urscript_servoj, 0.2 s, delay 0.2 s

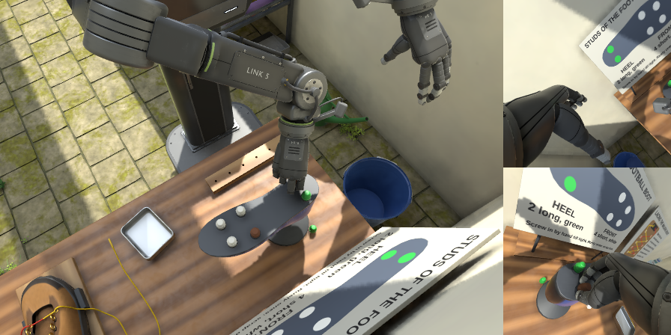R joints 121 4 -131 96 88 -72 126, 540 -35 195, 0 0 -100, 77 -63 0, 12, tips 14 27 104, 19 51 104, 5 51 104, -8 34 53, -18 33 48. L joints 117 47 -94 106 81 -81 59, 542 173 374, 0 0 -100, -100 0 0, 81, tips 13 10 103, 18 -89 104, 3 -90 105, -11 -90 102, -24 -88 86. Torso joints 705. Base. Camera 762 -246 864, -39 20 -90, 52 86 -4
servoj([2.1159, 0.0631, -2.2800, 1.6681, 1.5281, -1.2538, 2.1950]) # right
rq_move(219) # right
set_thumb([0.014, 0.027, 0.104]) # right
set_index([0.019, 0.051, 0.104]) # right
set_middle([0.005, 0.051, 0.104]) # right
set_ring([-0.008, 0.034, 0.053]) # right
set_little([-0.018, 0.033, 0.048]) # right
servoj([2.0504, 0.8222, -1.6442, 1.8421, 1.4069, -1.4148, 1.0375]) # left
rq_move(0) # left
set_thumb([0.013, 0.010, 0.103]) # left
set_index([0.018, -0.089, 0.104]) # left
set_middle([0.003, -0.090, 0.105]) # left
set_ring([-0.011, -0.090, 0.102]) # left
set_little([-0.024, -0.088, 0.086]) # left
set_torso([0.705])
set_base([0.000, 0.000, 0.0000])

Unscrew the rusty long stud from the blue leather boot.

servoj([2.0693, 0.4116, -2.2250, 1.8717, 1.1805, -0.7593, 1.3755]) # right
rq_move(255) # right
set_thumb([0.015, 0.054, 0.092]) # right
set_index([0.018, 0.041, 0.101]) # right
set_middle([0.005, 0.042, 0.100]) # right
set_ring([-0.008, 0.034, 0.050]) # right
set_little([-0.017, 0.033, 0.047]) # right
servoj([2.0487, 0.8225, -1.6448, 1.8385, 1.4067, -1.4129, 1.0341]) # left
set_base([0.000, 0.000, -0.0002])
